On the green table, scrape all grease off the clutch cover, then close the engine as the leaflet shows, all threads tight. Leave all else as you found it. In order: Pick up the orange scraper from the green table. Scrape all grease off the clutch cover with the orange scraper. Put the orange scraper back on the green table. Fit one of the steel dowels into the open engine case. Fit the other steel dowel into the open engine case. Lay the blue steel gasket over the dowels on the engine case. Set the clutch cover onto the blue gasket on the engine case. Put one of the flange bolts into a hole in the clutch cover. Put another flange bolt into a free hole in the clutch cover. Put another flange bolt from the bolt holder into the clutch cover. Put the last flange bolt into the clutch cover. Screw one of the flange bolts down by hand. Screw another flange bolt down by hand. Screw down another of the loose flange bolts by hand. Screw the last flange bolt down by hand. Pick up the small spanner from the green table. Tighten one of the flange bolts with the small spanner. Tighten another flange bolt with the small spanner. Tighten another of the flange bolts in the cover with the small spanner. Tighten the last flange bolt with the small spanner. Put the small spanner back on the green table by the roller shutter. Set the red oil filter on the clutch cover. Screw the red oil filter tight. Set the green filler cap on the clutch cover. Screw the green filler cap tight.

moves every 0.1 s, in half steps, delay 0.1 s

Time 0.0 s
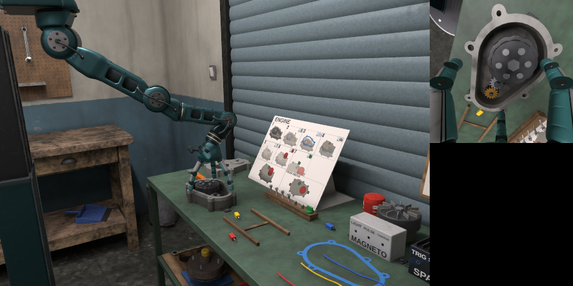C514 R492612553500600500591500542148t500416653i573542653m427542653e448530548

hold
R506492504498490500500t500506500i495497500m505497500
R514478507494476498500t500512500i490494500m510494500
R525466515492460498500t500511500i490494500m510494500
R529462525490446498500t500509500i491495500m509495500
R530462535492438500500t500506500i491495500m509495500
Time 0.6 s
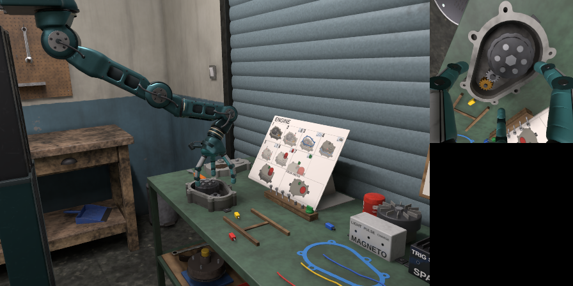C514 R496607555501600496579502561128t500428653i562536653m438536653e449527551

R524468541496436504500t500505500i491495500m509495500
R518472545500434506500t500505500i491495500m509495500
R512476549502434506500t500507500i491495500m509495500
R505482554504436508500t500508500i491495500m509495500
R501484558504436508500t500508500i490494500m510494500
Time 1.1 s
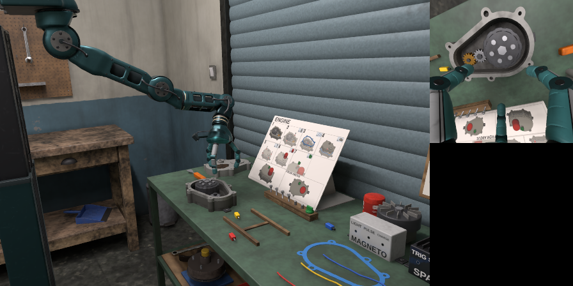C514 R501599567500600496530504595101t500437653i549528653m451528653e449523561

R495486560506436508500t500508500i490494500m510494500
R491488561508436508500t500508500i491495500m509495500
R487488561508436508500t500508500i496497500m504497500
R483490559508436506500t500509500i496498500m504498500
R479490557508436506500t500502499i498499499m502499499
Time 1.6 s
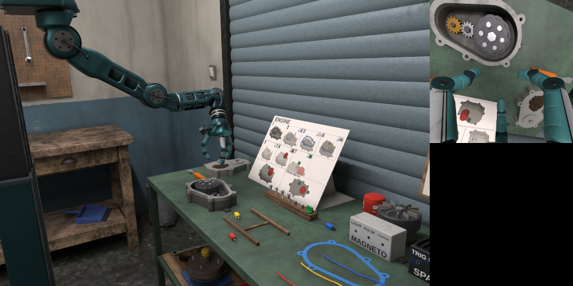C514 R499595585493600500465497593073t500451653i537522653m462522653e439531568

R477488555508436506500t500506498i489493497m511493497
R475488553508434504500t500503500i499500500m501500500
R472488551508434502500t500505501
R468488548506436502500t500503500i500500501m500500501
R468486546506436502500t500502500i502501500m498501500
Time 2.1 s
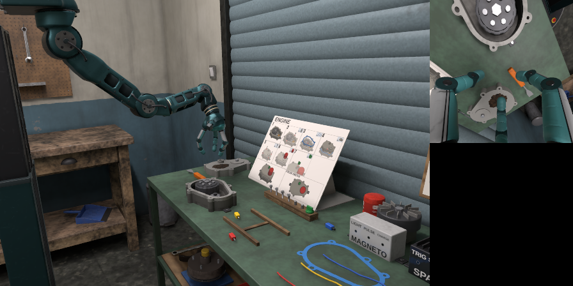C514 R492592599489599501418490556064t500458653i534520652m466520652e430540570

R466488544506436500500
R466488540506436498500
R466490538506434498500
R466490534506434496500
R467492530506436492500
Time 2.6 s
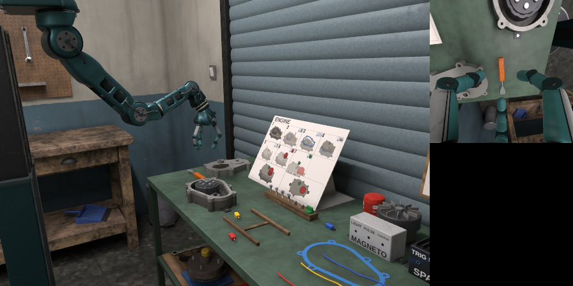C514 R484589609490600500401491504065t500458652i535520652m465520652e423545569

R471492525504436490500
R477498519504444490500
R483504513504458492500
R490506504502476494500
R498502502500490498500
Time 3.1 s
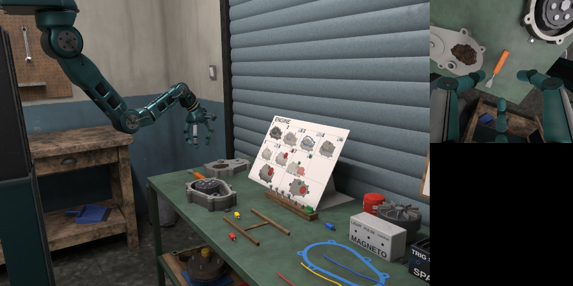C514 R477588614500600500410500456066t500458652i535520652m465520652e416552566

R502500500
hold
hold
R500504500
R500518500e500518500
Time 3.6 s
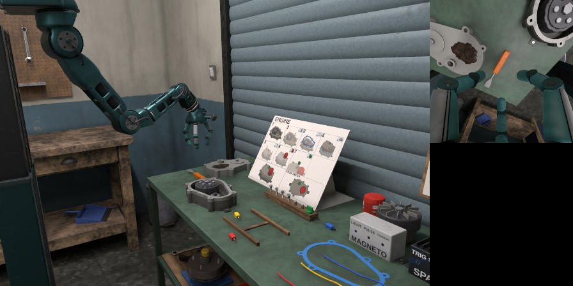C514 R477588615500600500411500454066t500458652i535520652m465520652e415552565

R500534500e500536500
R500546500e498546498
R500552500e498546496
R500552500e498546498
R500546500e500544498
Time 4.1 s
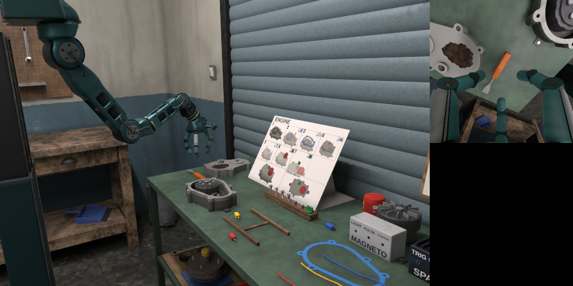C514 R477600614500600500411500454066t500458652i535520652m465520652e415561565

R500542500e500542500
R500540500e500542500
R500536500e500542500
R500526500e502538502
R500512500
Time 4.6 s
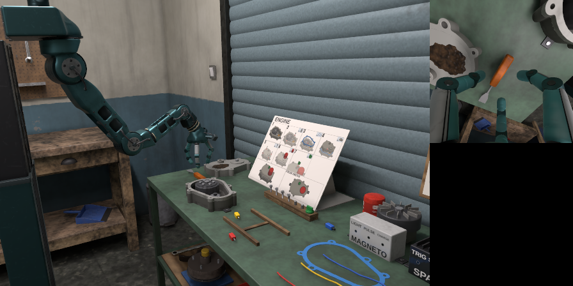C514 R477610615500600500411500454066t500458652i535520652m465520652e415572565

hold
hold
hold
hold
hold
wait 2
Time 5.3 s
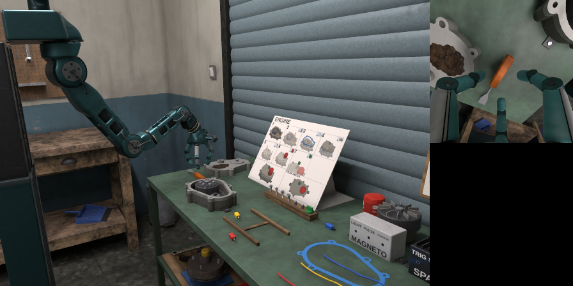C514 R477611615500600500411500454066t500458652i535520652m465520652e415575565

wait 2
R500512500t500498500i502501500m498501500
R500524500
R500534502i502501500m498501500
R500538502502498500500
R500540500
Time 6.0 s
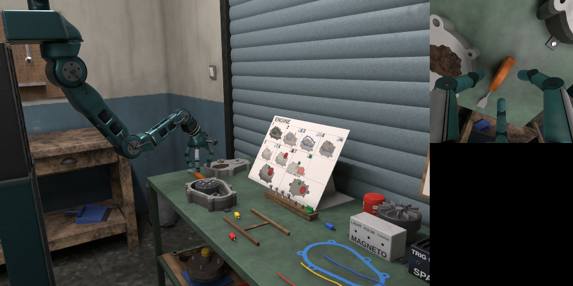C514 R478615615500600500411500454069t500457652i537521652m463521652e414575565

R500540500
R500532500
R500522500
R500516500
R500512500
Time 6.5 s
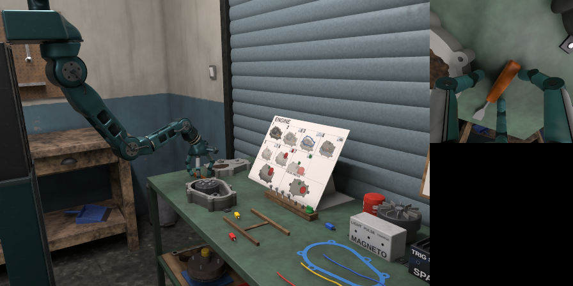C514 R478624615500600500412500453070t500457652i537522652m463522652e413577563

R500506500
hold
hold
Rt500513501
Rt500508504
Rt500508503
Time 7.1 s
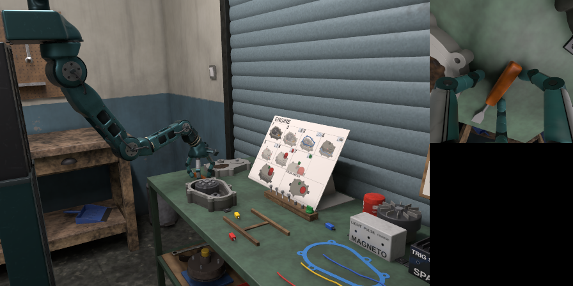C514 R478626615500600500412500453066t500463653i537522652m463522652e413577563

Rt500508503
Rt500509502
Rt500509502
Rt500510501
Rt500513499
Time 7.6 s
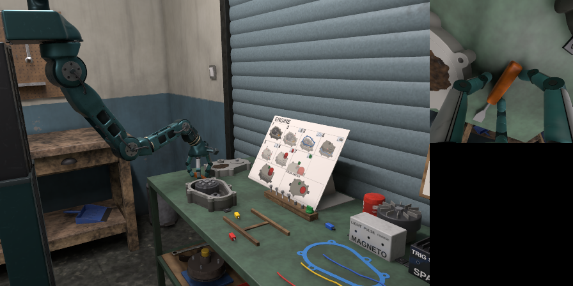C514 R478625615501600501412502453060t500471658i537522652m463522652e413577563

hold
hold
hold
R496508498t500523489
Rt500526485
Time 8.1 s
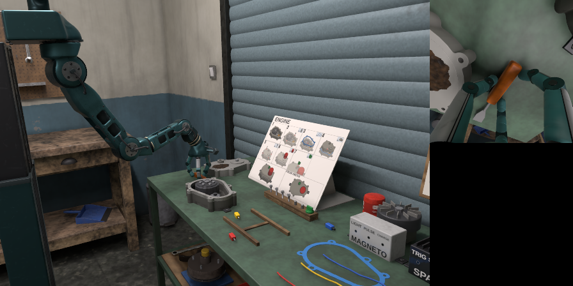C514 R478625615501600501412502453052t500483657i537522652m463522652e413577563

Rt500522487
Rt500519489i498498500m502498500
Ri497498500m503497500
Rt500518491i496497500m504497500
hold
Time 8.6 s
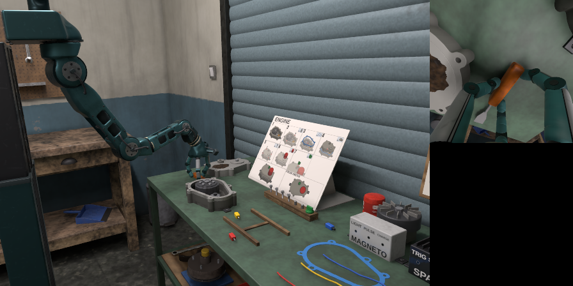C514 R478626615500600501412500453050t500490654i539523652m461523652e413577563

Rt500517491
hold
hold
R500484498
R500464500500502500500
R502446502502508500500
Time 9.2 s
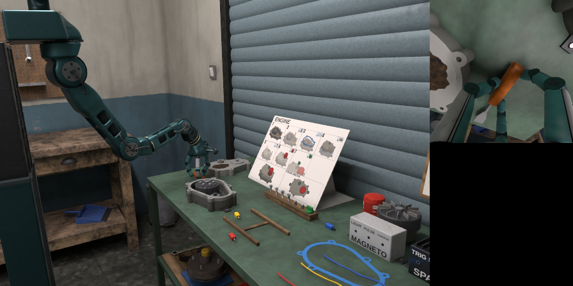C514 R478623615500600500411500454050t500489654i539522652m461522653e413577563

R504440502504516504500
R508450502508524506500
R510464502510532506500
R512472503512536505500
R514472503510536504500
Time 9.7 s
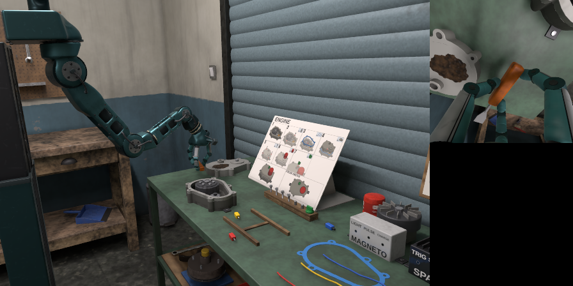C514 R479611616497600508404500473050t500489654i539522653m461522653e416574565

R514474503508534502500
R516476505510534502500
R518480503510536500500
R520482503510536500500
R518484503510536500500
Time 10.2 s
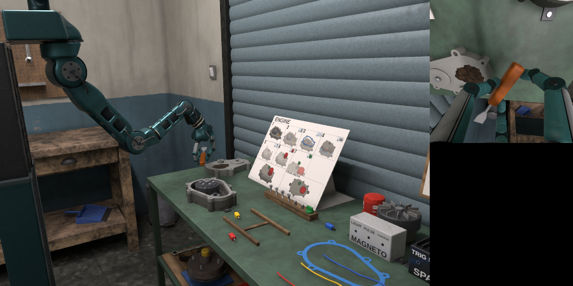C514 R484605617501598518400500506050t500489654i539522653m461522653e419572567

R520486503510536498500
R518490505510536498500
R518492505510536498500
R520494505512534497500
R520496505514534497500
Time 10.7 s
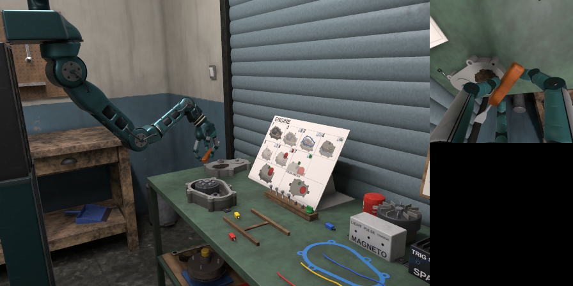C514 R489602618510596526408499539050t500489654i539522653m461522653e421570569

R520498505514534497500
R520498505514534497500
R518498505514534497500
R518500505516534495500
R518500507518532495500
